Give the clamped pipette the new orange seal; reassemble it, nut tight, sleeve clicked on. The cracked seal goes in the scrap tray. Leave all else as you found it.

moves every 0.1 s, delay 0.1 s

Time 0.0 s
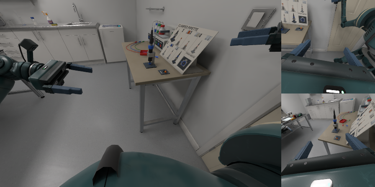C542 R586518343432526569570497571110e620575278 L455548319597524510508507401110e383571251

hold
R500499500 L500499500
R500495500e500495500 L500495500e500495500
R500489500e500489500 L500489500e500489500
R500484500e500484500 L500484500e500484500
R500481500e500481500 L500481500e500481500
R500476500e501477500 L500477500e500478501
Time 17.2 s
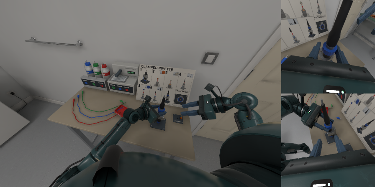C542 R556595324430564531541500591042e602603245 L537614338579539547551500414047e448608255

L517499506
L509499494e505502497
L496500486e493506490
L484500484e484508487
L479500482e480509485
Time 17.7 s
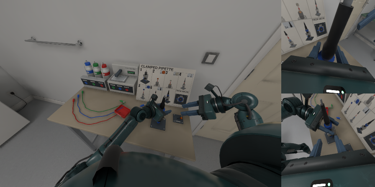C543 R556595324430564531541500591042e602603245 L542614339579539548552500414048e452607256

L479501484
L484500494
L491500506
L503500514
L516500515
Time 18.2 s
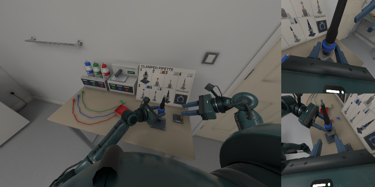C542 R556595324430564531541500591042e602603245 L533613336579539547551500414046e445609253

L522500517
L522500516
L517500505
L509500494
L496499486e493506491
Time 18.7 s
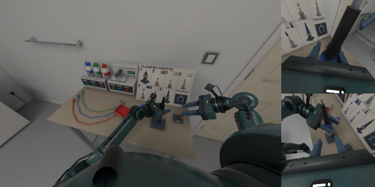C542 R556595324430564531541500591042e602603245 L543614341579539547551500414046e453606258

L485500485e484507489
L488500488
hold
L502500496
hold
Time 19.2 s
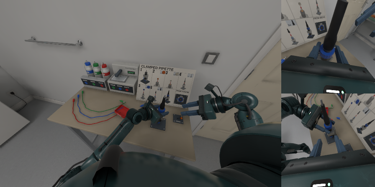C542 R556595324430564531541500591042e602603245 L539614337579539548552500414048e449608254

L501500495
L493500491
L485500488e492507486
L485500494e497506488
L491500505e501500499
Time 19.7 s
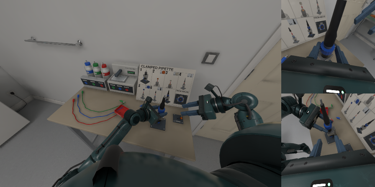C543 R556596324430564531541500591042e602603245 L535613335579539548552500414048e447610251

L504499514
L517499516
L522500517e515490518
L522500515e513490518
L516500506e506494510
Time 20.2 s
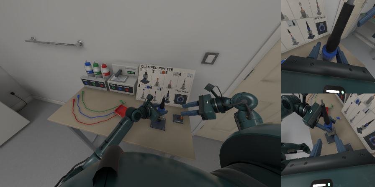C542 R556596324430564531541500591042e601603245 L539614340579539547551500414048e451607256

L509500494e501501499
L496500486e493506491
L484500484
L479500482e486510481
L479500484e491510479
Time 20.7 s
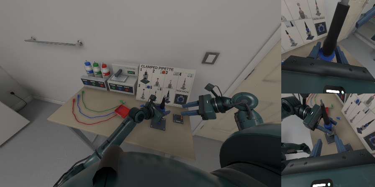C543 R556595324430564531541500591042e602603245 L539613337579539548552500414047e449609253

L484499495e495505489
L492499506
L504500514
L517500515
L522500517e514490519
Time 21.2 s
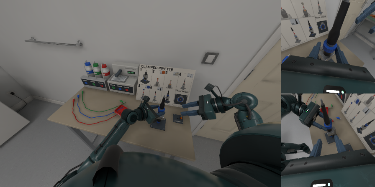C542 R556595324430564531541500591042e602603245 L536613338579539547551500414047e450609254

L519500514
L500498499500503500500e499499503
L483497485500507500500
L483498485500508500500
L493499493500507500500
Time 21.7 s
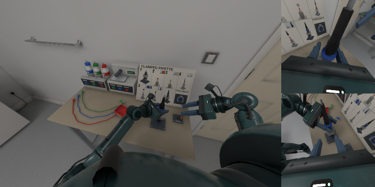C542 R556595324430564531541500591042e602603245 L537612337582539542546500411046e448607256

L500500499500505500500
hold
hold
L500500499500500500460
L500500500500500500460
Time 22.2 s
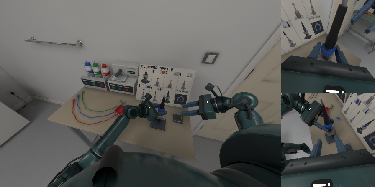C542 R556595324430564531541500591042e602603245 L537612336584539537540500409046e447607257

L500500500500500500460
hold
L500500500500499500500
L500499500500493500500
L500498501500488500500
L500496501500489500500
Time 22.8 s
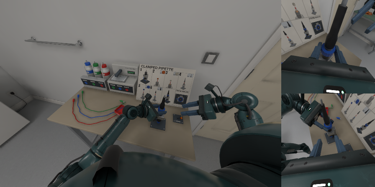C543 R556595324430564531541500591042e602603245 L537612336583539539543500410041e447607256

L499495500
hold
L499495499501498499500
hold
hold
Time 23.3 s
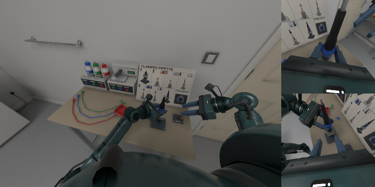C542 R556595324430564531541500591042e602603245 L537611337579539547551500414040e450609253

hold
L500492500
L500484500
L500478500
L501478500e500496508
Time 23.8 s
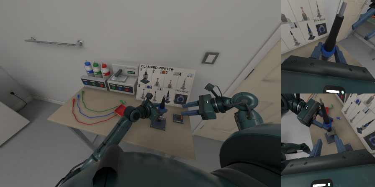C542 R556595324430564531541500591042e602603245 L537608337579539547552500414040e451609253

L498477500
L493478499
L478481498
L462487495e485505490
L451493494e479508484
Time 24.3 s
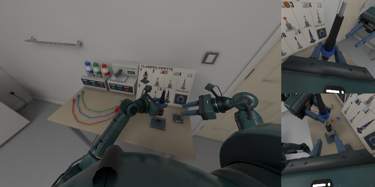C542 R556595324430564531541500591042e602603245 L533597336579539547552500414040e448607256

R498501500 L448497493
R489504505 L448500494
R479506510 L447500494
R473508513 L447500494
R472508513 L447500493
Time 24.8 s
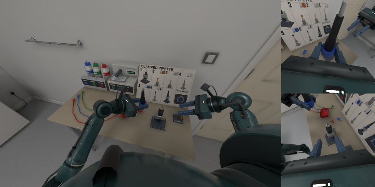C542 R550597327430564531541500591042e600604249 L503595332579539548552500414040e430610247

R473508513501500500500e488507514 L447500493
R476507511 L447499494
R485504506 L447499494
R495501502 L448500493
L449500493
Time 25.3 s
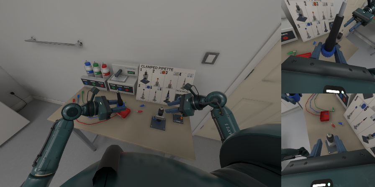C542 R539601332430564531541500591042e596606253 L478594329579539548551500414040e417608239

L451499494
L459499495
L469500497
L484500498
hold
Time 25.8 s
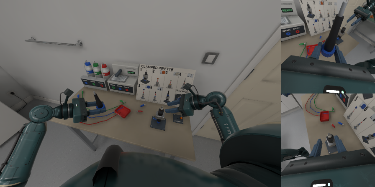C542 R539601332430564532541500591042e596606254 L455594326579539547551501414040e406604232

L500500500
L500500501
R499501500
R495504503
R491507506
R489508507
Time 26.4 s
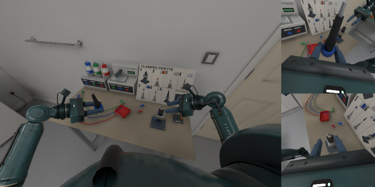C542 R538601332430564531541500591042e596606254 L453594326579539547551501414040e405604232

R489508507
R490507507
R491507507500501499500
R494505504
R497502502500500500500
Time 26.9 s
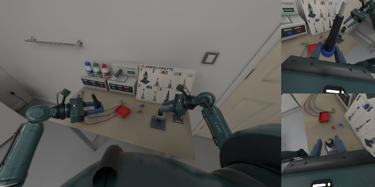C542 R532605336430564532541500591042e593608257 L453594326579539547551501414040e405604232

hold
R500500500500500500469
hold
hold
hold
